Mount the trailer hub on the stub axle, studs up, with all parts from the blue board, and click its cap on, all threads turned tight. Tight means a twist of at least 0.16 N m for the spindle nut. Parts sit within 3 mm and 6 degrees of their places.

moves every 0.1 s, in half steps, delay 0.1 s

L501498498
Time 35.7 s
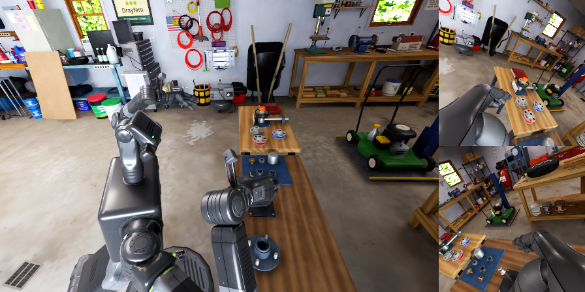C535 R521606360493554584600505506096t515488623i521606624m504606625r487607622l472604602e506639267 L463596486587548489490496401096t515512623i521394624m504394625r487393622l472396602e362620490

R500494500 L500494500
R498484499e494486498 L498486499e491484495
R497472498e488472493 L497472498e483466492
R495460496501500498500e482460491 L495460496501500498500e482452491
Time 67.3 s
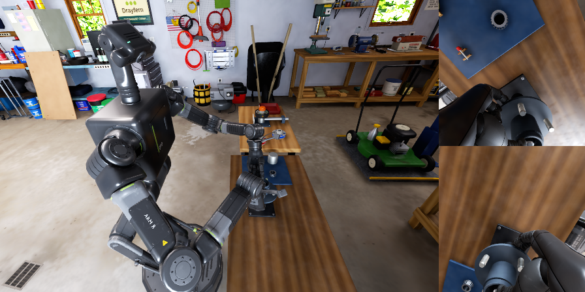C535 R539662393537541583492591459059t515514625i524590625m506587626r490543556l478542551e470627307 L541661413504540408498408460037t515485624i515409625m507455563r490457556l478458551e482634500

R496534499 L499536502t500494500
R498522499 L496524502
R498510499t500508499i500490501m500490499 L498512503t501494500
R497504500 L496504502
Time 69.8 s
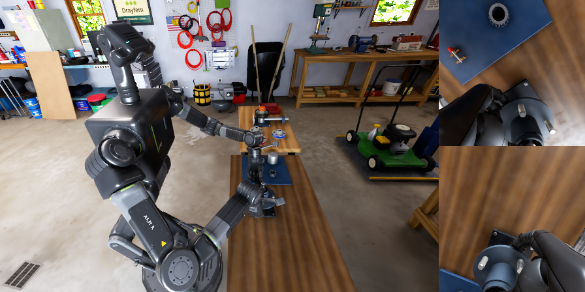C535 R538670392537542583492590458071t515504625i524590626m507590625r490541560l479540555e468630309 L541670413504542409497409458044t515493625i515410625m507456565r490458558l478459552e480637498

R497498475t501499500 L499498530501500498500i500501500e496490525
R496488466503498500500t500502500 L505498542506502492500t500502500m500500501r500500501l500501501
R499470463504498498500i499500500r500500502l500500502 L512498556514506483500t500503500i500499500m500500504r500500503l500500503
R503444461511494496500i499501500l500500504 L523500567526512470500m500500506r500500504l500500503
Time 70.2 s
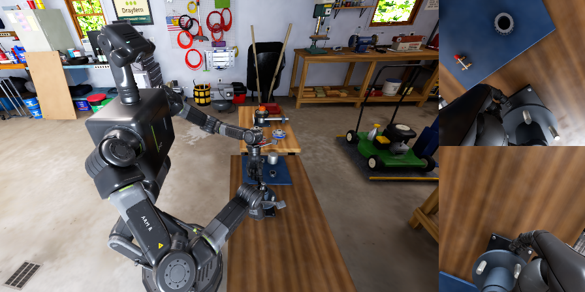C535 R538670388536541583492591459073t515501625i524589626m507590625r490541560l479540555e466629306 L541670419504543410496410457045t515493625i515411626m507456566r490458558l478459553e479635502

R507416465519490492500r500500503 L532506576538516459500m500500506r500500504l500500503
R516398470530486488500 L539510574545520449500i500499500m500500504r500500502
R524388476540482485500r500500502 L543512572550522443500t500501500r500500502l500500502
R532392482549478483500l501500501 L542512566552522441500m500500501r500500502
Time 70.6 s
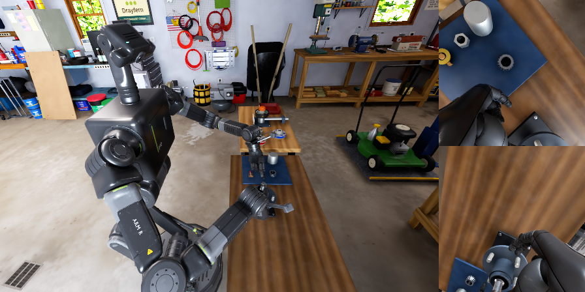C535 R540655381533529590499595470072t515503625i523590626m507590625r490541563l478540558e463623298 L548672434509561421469427439047t515496625i515410626m507456573r490458563l478459556e477631510

R539400490556474481500r500499502 L543514562553520440500
R542416495560474479500 L539514557550520443500r500501501l500501501
R538432500557476479500 L532512546545518449500m500500501r500501501e487498513
R527454501545480482500 L524508534537514460500
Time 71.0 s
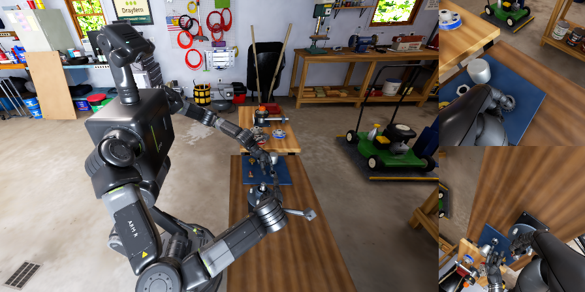C535 R547634379519491598513599506072t515503625i523590626m507590625r490540566l479540559e463624299 L557676447527578444437471428048t515496625i515410626m507456574r490459565l478460558e475629514

R516470502531486486500 L515504520525510471500r500501501l501500501
R506484502518492494500 L505502509514504483500
L499500504l501501501
R497498500501500498500 L497498500501500498500
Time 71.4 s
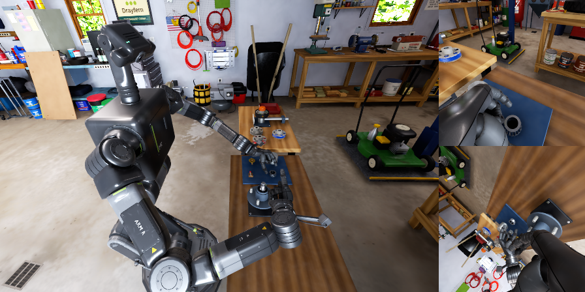C535 R551626379507467594519593531072t515503625i523590626m507590625r490540566l479540559e466629305 L561677452540581457428499430048t514496625i515410626m507456574r490460566l479460559e473629515

hold
L500498500
hold
hold
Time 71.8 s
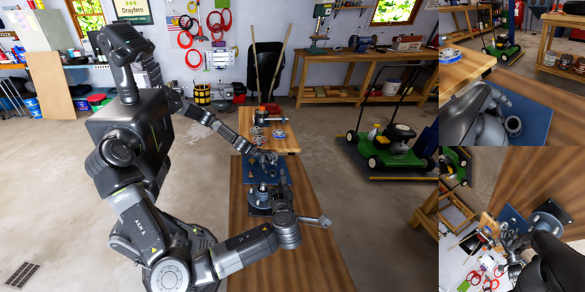C535 R551626379507466594520593532072t515503625i523590626m507590625r490540566l479540559e466629306 L561677452541581458428500430048t515496625i515410626m507456574r490460566l479461560e473630515

L498498499
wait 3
L502504504t501496500i500504500
L505512507
L510526510t500496500i500504500
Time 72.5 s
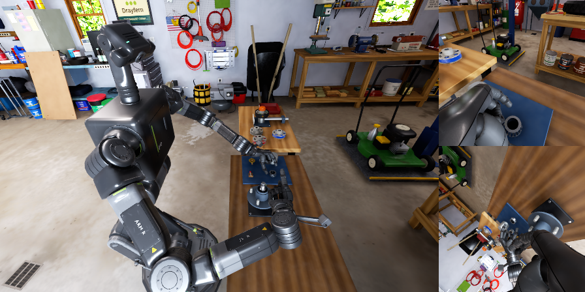C535 R551626379507466594520593532072t515503625i523590626m507590625r490540566l479540559e466629306 L562678452541581458428499430047t515496625i515411626m507456574r490460566l479461560e473630515

L512536514t500496500i500504500
L510540513i500504500
L507536511t500499500i500501500
L502526504t500495500i500505500m500500498r500499499l500500499
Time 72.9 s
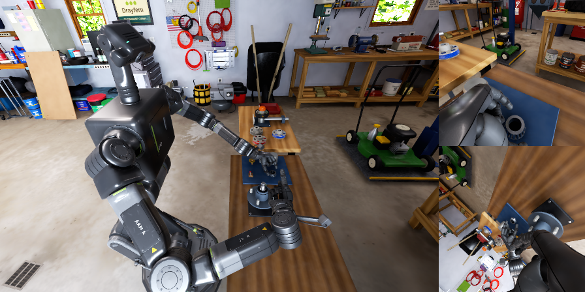C535 R551626379507466594520593532072t515503625i523590626m507590625r490540566l479540559e466629306 L564685455541581458428499430039t515490625i515416626m507456574r490460566l479461560e472632514

L499516502t500501500i500501500m499500500r500499500l500499500
Lt500496500i500505500m500500499r500500499l500500499
Lt500501500i500498500m500500501r500500501l500500501
hold
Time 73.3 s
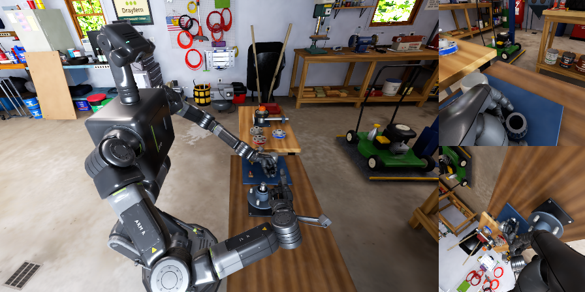C535 R551626379507466594520593532072t515503625i523590626m507590625r490540566l479540559e466629306 L564688456541581458428500430035t515488625i515420626m506456574r490460566l479461559e472633512

hold
Rt500501500i500499500m500497500 Lt499498500i499502500
Rt500504500i500497500m500495500 Lt499496500i499505500
Rm500495500 Li500505500
Rt500503500i500497500m500496500 Lt500496500i500505500
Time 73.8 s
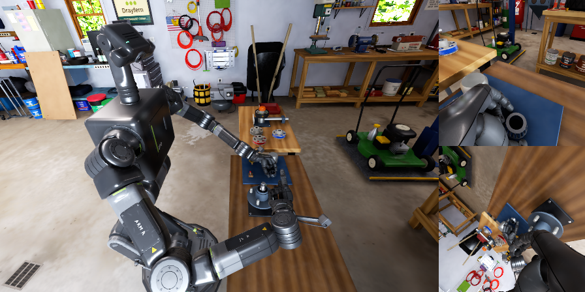C535 R551626379507466594520593532067t515505625i523588626m507587625r490540566l479540559e466629306 L565688456541581458428500430033t515486625i515421626m506456574r490460567l479461560e472633512

Rt500503500i500497500 Lt500496500i500506500
Rt500503500i500497500 Lt500496500i500506500
Rt500500499i500501500m500499500 Lt499496500i500506500
Rt500506500i500498500m500496500r500500499l500500499 Lt499495500i500507500
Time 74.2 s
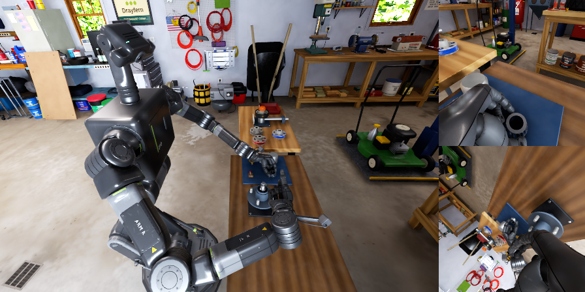C535 R551626379507466594520593532061t515509625i523585626m507584626r490540566l479540559e466629306 L565688456541581458428500430026t516483625i515426626m506456574r490460567l479461560e472633512

Rt500501500i500499500m500499500r499500500l500499500 Lt499495500i499507500
Rt500506500m500498499 Lt499495499i499507499
Rt500499500i500499500m500502500r500500501 Lt500495499i500507498r500500499l500500499
Lt501487497i502515496m500500497r500500497l500500498
Lt502478494i503523493l501500497
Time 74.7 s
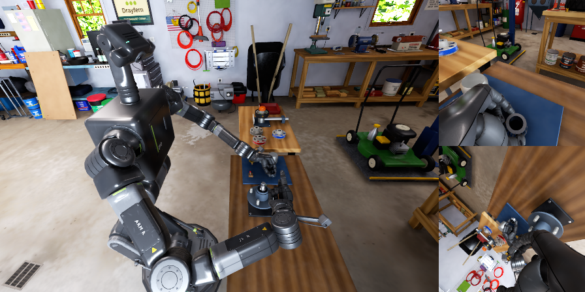C535 R551626379507466594520593532055t515513624i523584626m507582625r490540566l479539559e466629306 L565688456541581458428500430022t515480625i515429626m506456574r490460566l479461560e472633512

Lt501476494i503524493m500500497r500500497
Lm500500497r500500497l501499497
Lm500500497r500500497
Lm500500497r500500497l500500498
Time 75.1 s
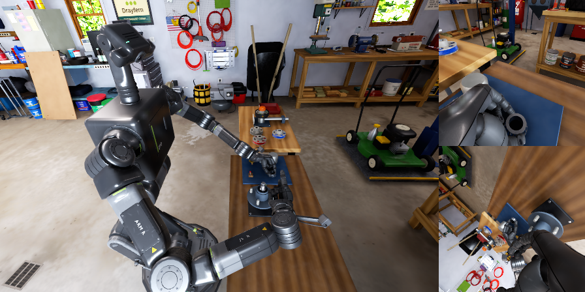C535 R551626379507466594520593532058t515511624i523584626m507583626r490540566l479539559e466629306 L565688456541581458428500430020t516479624i515431625m506456570r490460562l479460556e472633512

L497496500m500500497r500500497l500500498
L498486499e505490507
L498462499496502499500m500500497r500499497l500499498e505482517
R499496502 L498434496492506497500t501483496i503517495m500500497l500499498e502474527
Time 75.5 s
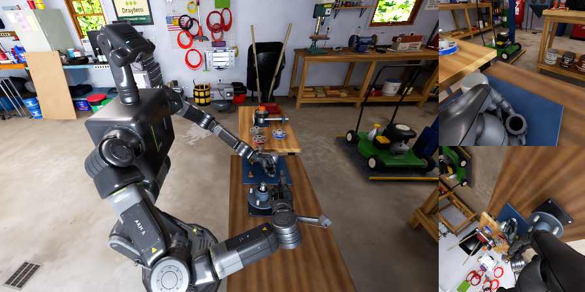C535 R551626379507466594520593532058t515511624i523584626m507583626r490540566l479539559e466629306 L564688455541581458428499430020t515479624i514431625m507456567r490460559l479460554e472632513

L493404492488510493500t500489498i502511498l500499498e499464537
R497496500 L492382484482514491500t500487497i502513497m500499498r499499499e498456542
L491372473474520487500t501484497i503516496l500499499e494454543
L490374461468524485500t502482496i503518495r499499499e492458539
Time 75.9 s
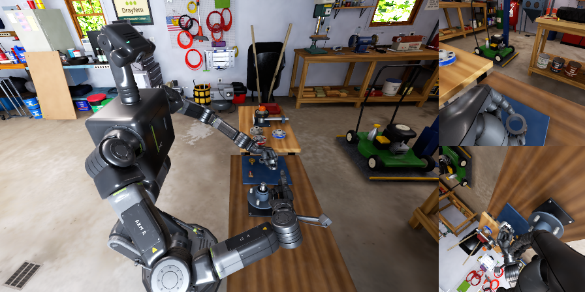C535 R551626379507466594520593532058t515511624i523584626m507583626r490540566l479539559e466629306 L564671453541576449424497435021t515479624i515430626m507456563r490459557l478459551e472626519

L487378452461530482500t502480495i503521494r500498499
L485382442455534480500t502477494i502523493
L482392432449538477500i503523492r500499500
L481402424446540475500t503476494
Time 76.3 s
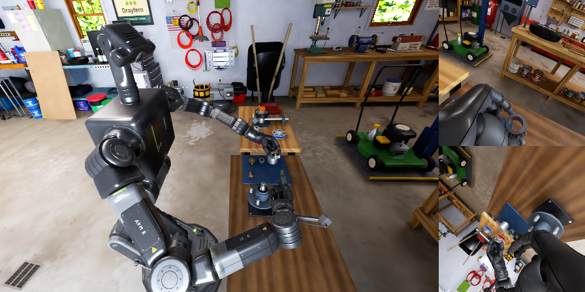C535 R551626379507466594520593532058t515511624i523584626m507583626r490540566l479539559e466629306 L562646443537555425413492452021t515479624i515431626m507455563r490457556l478458551e470619526

R499496507 L482414420444542474500
R499492517 L482424417444544474500
R501486534 L485436416443544473500
R503480548 L484446421444542474500
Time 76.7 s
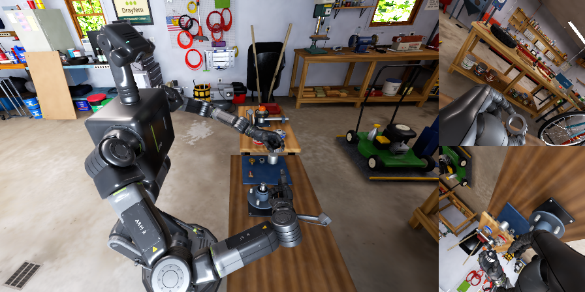C535 R551625381507466594520593532058t515511624i523584626m507583626r490540566l479539559e467629306 L558627427518518403402496481021t515479624i516432625m507455563r490457556l478458551e471621524

R503474564500498500500 L486458430447538476500e542528441
R503472571 L489466443455534480500
R503472571 L489480459467526484500
R500474564 L493486477479516488500
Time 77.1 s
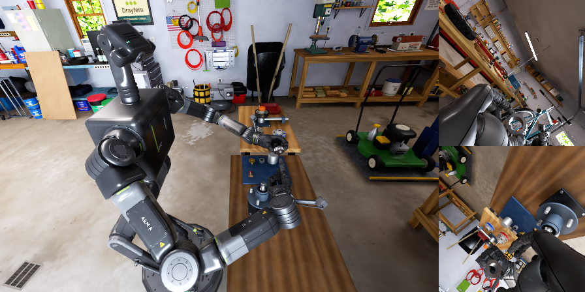C535 R552621392506466594519593532058t515511624i523584626m507583626r490540566l479539559e471629311 L555618412491482402401510507021t515479624i516432625m507455563r490457556l478458551e479625514

R500478551 L495494491
R499482540 L497496498496502499500
R500488526
R499492514
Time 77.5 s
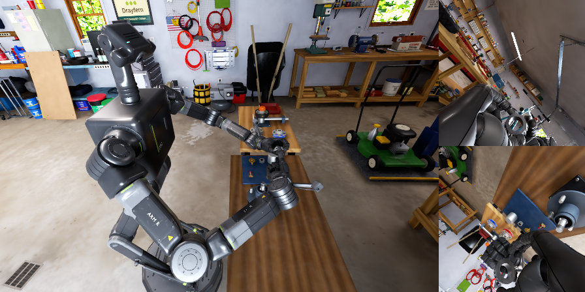C535 R553617403506466594519593532058t515511624i523584626m507583626r490540566l479539559e476628315 L554616409483473405402516513021t515479624i516432625m507455563r490457556l478458551e482627509

R499496504
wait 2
R497498500
hold
L496496499
Lt504475493i502522493
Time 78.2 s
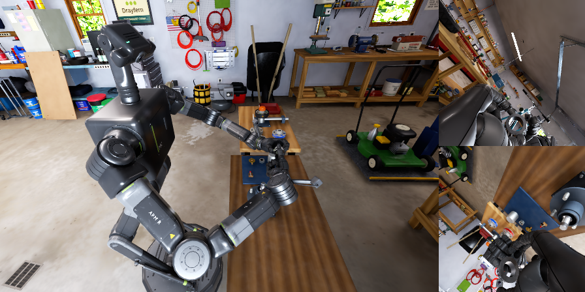C535 R553617405506466594519593532058t515511624i523584626m507583626r490540566l479539559e477628316 L554616409483473405402516513021t515479624i516432625m507455563r490457556l478458551e482627509

hold
L497498500
hold
hold
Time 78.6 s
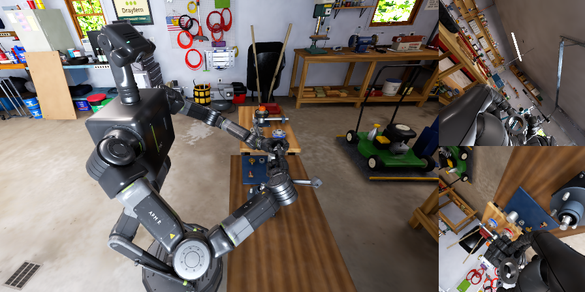C535 R553617405506466594519593532058t515511624i523584626m507583626r490540566l479539559e477628316 L554616409483473405402516513020t517479624i514431625m507455563r490457556l478458551e481627509

Lt501476493
R496500499
R494500498
R494500498
hold
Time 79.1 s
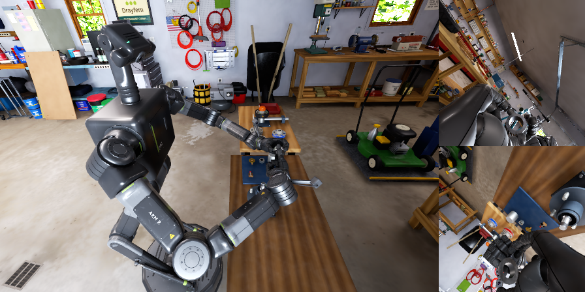C535 R553617405506466594519593532058t515511624i523584626m507583626r490540566l479539559e476628316 L554616409483473405402516513020t517479624i514431625m507455563r490457556l478458551e481627509

hold
R498498499 Lt500476494
hold
hold
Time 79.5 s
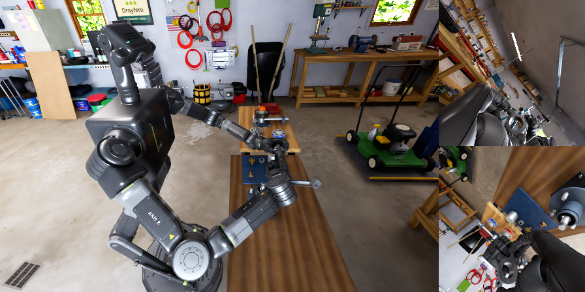C535 R552617405506466594519593532058t515511624i523584626m507583626r490540566l479539559e476628316 L554616409483473405402516513020t516479624i514431625m507455563r490457556l478458551e481627509

R497498500
Rt500503500i500498500m500497500
Rt500505500i500496500m500495500
Ri500496500m500495500
Rt500504500i500495500m500494500
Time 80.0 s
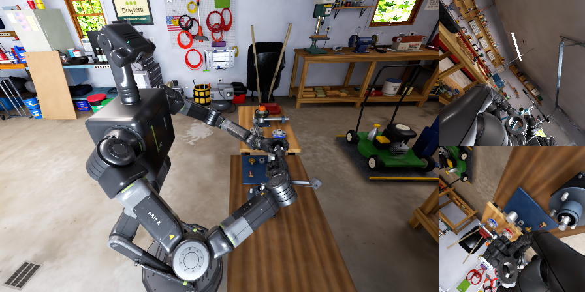C535 R552617405506466594519593532053t515513624i523582626m507581626r490540566l479539559e476628316 L554616409483473405402516513021t516479624i514432625m507455563r490457556l478458551e481627509

Rt500504500i500495500m500494500
Rt500504500i500494500m500494500
Rt500504500i500494500m500494500
Rt500499500i500494500m500494500
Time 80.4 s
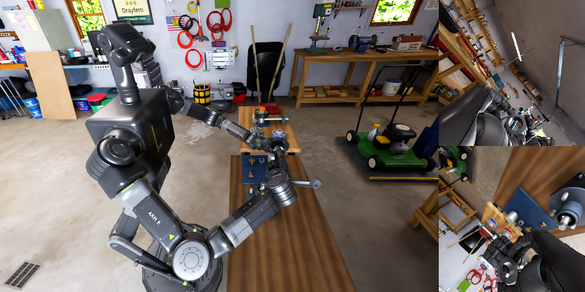C535 R552617405506466594519593532041t515517625i523575626m507573626r490540566l479539559e476628316 L554616409483473405402516513021t515479624i514432625m507455563r490457556l478458551e481627509

Ri500493500m500497500
Rt500505499i500498499m500498499
Rt501512498i500497498m500497498r500500498l500501498
Rt501516497i500496498m500495498r500500497l501500497
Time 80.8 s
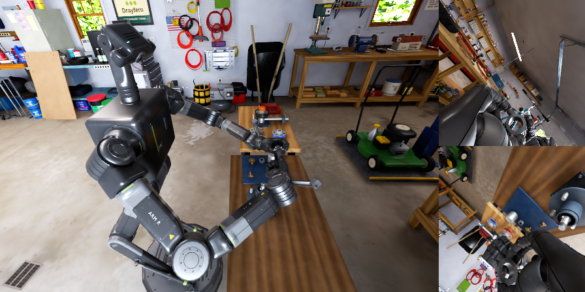C535 R552617405506466594519593532037t515517624i524571626m507570626r490540566l479539559e476628316 L554616409483473405402516513021t515479624i514432625m507455563r490457556l478458551e481627509

Rt501514498i499494499r500500497l501500497
Rm499494498r500500497l501500497
Ri499493499r500500497
Rr500500497l500500498
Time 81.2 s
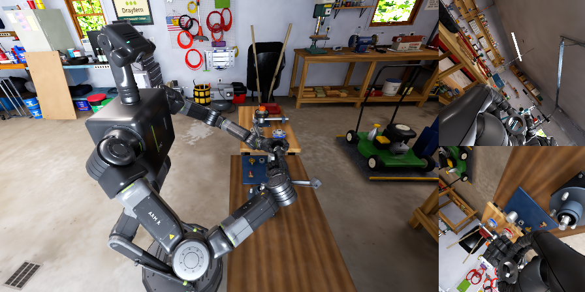C535 R552617405506466594519593532036t515520624i524571625m506570625r490540562l479539555e476628316 L554616409483473405402516513021t515479624i514432625m507455563r490457556l478458551e481627509

Rr500500497l500500498 Lt501476493i504522493
hold
Rt501513498r500501498l500501498
hold
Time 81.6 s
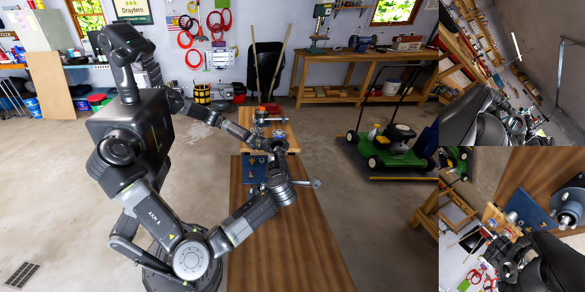C535 R552617405506466594519593532036t515519624i524571625m506570625r490540559l479539553e476628316 L554616409483473405402516513020t515479624i515431625m507455563r490457556l478458551e481627509

R497498498t501515497i499493498m500493498r500501498
Rl500501499
Rr499501499
Rl500501499
hold
Rt502514497r500502499
Lt501480495i502518495
Lt501489499i501506500m500500502
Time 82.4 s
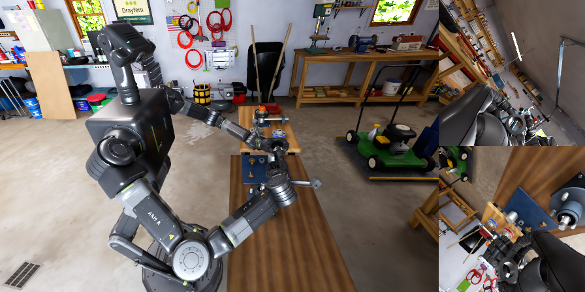C535 R552617405506466594519593532035t515520624i524571625m506570625r490542556l478541551e476628316 L554616409483473405402516513020t515479624i515431625m507455563r490457556l478458551e481627509

Lt500508502i500487502m500501505r500501502l500501501
Lt500524501i499470500m500502508r500502506l500500503
Lt500528499i500466497m500501509r500501506l501502506
Lt501521498r500501503l501502506
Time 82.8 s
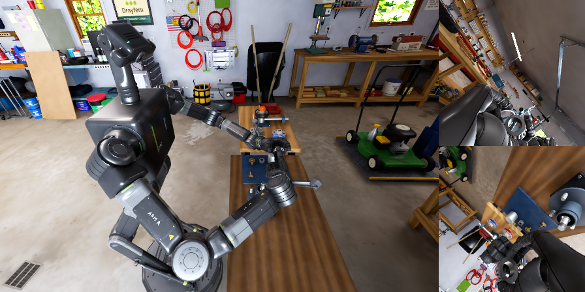C535 R552617405506466594519593532035t516520624i524571625m506570625r490543556l478541551e476628315 L554616410483473405402516513046t515494626i514408627m507457570r490458560l478459553e481627509

Lt500513497r500500502
Lr500500502l500501503
Lr500500502l500500502
L499498502t500492501i500505502r500501503
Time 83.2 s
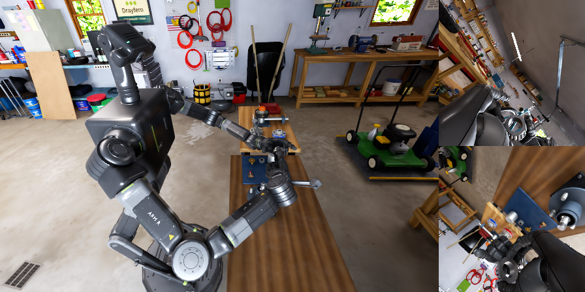C535 R552617405506466594519593532035t516520624i524571625m506570625r490543556l478541551e476628315 L554616409483473405402516513071t515512623i515395624m507457574r490459563l478461559e481627509

L498496506t500485501i500511501
R498498496 L499492514t500486499i500511501
R498500493 L499488524t500489493i500512496
R497504485492498497500 L500486536503500500500t500488486i500512488
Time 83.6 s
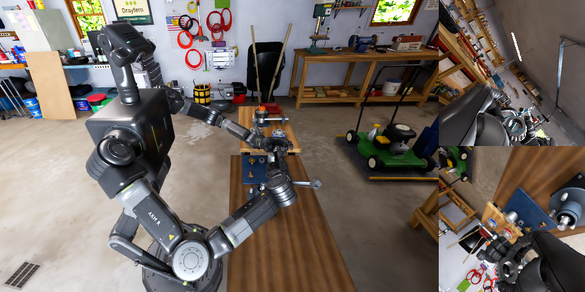C535 R552617404506466594519593532035t516520624i524571625m506570625r490543556l478541551e476628315 L554615411483473405402516513049t515496623i515407625m507457574r490460566l478461560e481626510

R495508478482494491500 L499486543506498499500t501490485i501513483
R493510474467486484500 L496492553513496503500t500494498i500504498
R490514477452480477500t500514498i499492499 L492508562526492505500t500500499i500499499
R488514483440476470500 L486528573543486511500t500501499i500500499
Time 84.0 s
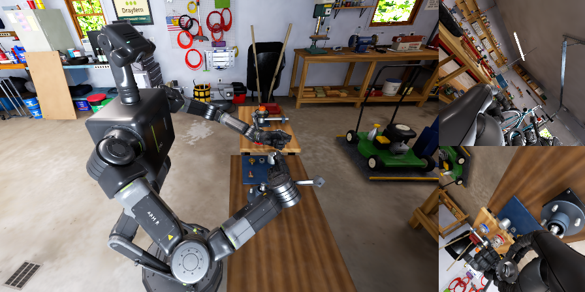C535 R551620400498481598525595519035t516520624i524571625m506570625r490543556l478541551e477625313 L554614421486479403402514512031t516485612i515419615m507457574r490460566l478461560e479621517

R485516493434474468500 L478550582556482513500t500495496i501508495m500500498r500500498l501500499
R484516500430472465500 L473568589566480517500t500488497i501513496m500500497r500500497l501500497
R483516505430472465500 L472580587569480516500t500501498i500499497m500500501r500500501l500501500
R484516508434474468500 L474580579564480515500t500501498i500499496m500500502r500500501l500500501
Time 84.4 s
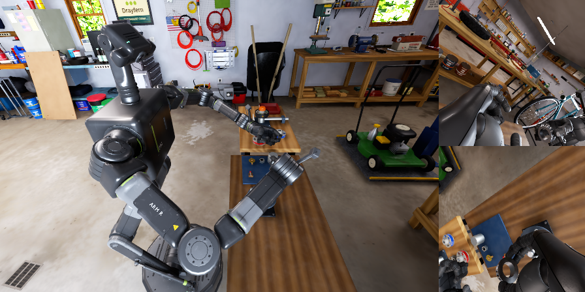C535 R549625399483522596543589487035t515520624i524571625m506570625r490543556l478541551e484612311 L551624435497511401400502504023t516480609i516427610m507457572r490460564l479461558e471605533

R484518508438476469500 L475576570558482513500t500506498i499494498r500500502l500500502
R483518509444478471500 L477570561554484512500
R481522511441478471500e530470534 L475578564557484515500t500502500
R480528515435476469500 L474586571564482515500i500499500e512442497
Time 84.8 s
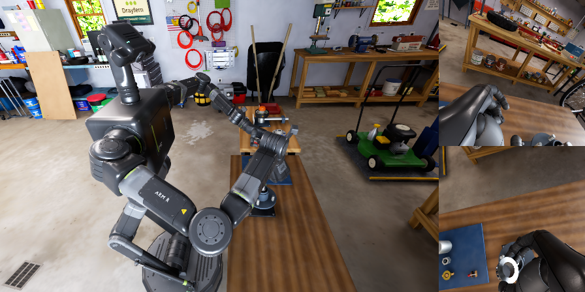C535 R545631400477565573565566462035t515520624i524571625m506570625r490543556l478541551e490603315 L547641450506549413401494489029t516483607i516423607m507457574r490460566l479461560e468587539

R479534517430472465500 L472594574569480516500e513476493
R478540518430472465500 L470598570570480517500e515512491
R479544517435474469500 L469598568572478519500e531526481
R483546515444478474500 L473594563572478519500e542536472
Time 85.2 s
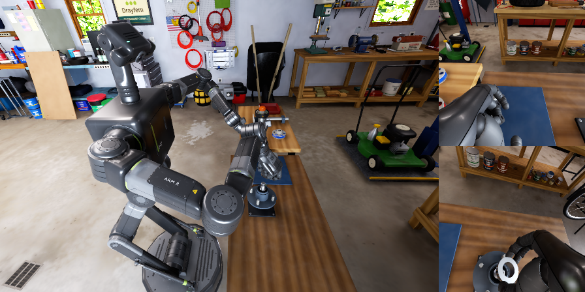C535 R542640402488596527585523454035t515520624i524571625m506570625r490543556l478541551e497597325 L541663468509586449405492470030t516484607i516422607m507457574r490460566l479461560e470581538

R488538508459484481500 L479584552566480517500e557532461
R492528504474490487500 L483570540559482516500
R496512499488496493500 L487546526544486512500
R497502498495498496500 L490526513529492508500
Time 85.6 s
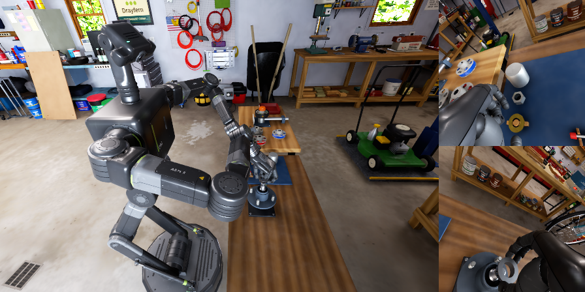C535 R540648403499600500591501459035t515520624i524571625m506569625r490543556l478541551e500596334 L537680480502600490411497455030t516484607i516422607m507457574r490460566l479461560e479587531

L495510503516496502500
R497496500
hold
hold
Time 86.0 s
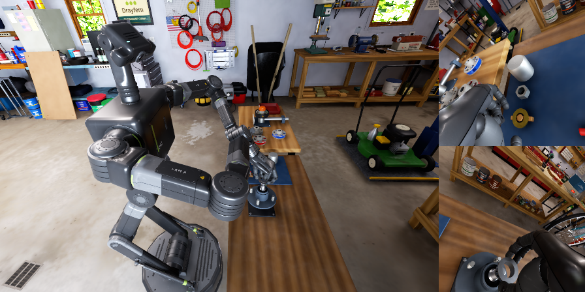C535 R540648403500600499592500460035t515520624i524571625m506569625r490543556l478541551e501596335 L536682482500600500412500452030t516484607i516422607m507457574r490460566l479461560e484589527

hold
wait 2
R498498496 L498498496
L499498494
hold
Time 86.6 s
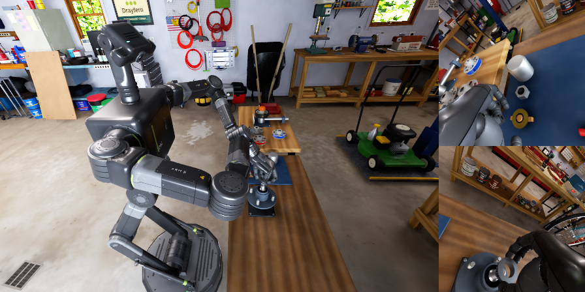C535 R540648403500600499592500460035t515520624i524571625m506569625r490543556l478541551e501596335 L537682482500600500412500452030t516484607i516422607m507457574r490460566l479461560e484589527

hold
hold
R497500498i498492498m501494498 L502502501
R497504498 L505508504
R498512499 L509518505
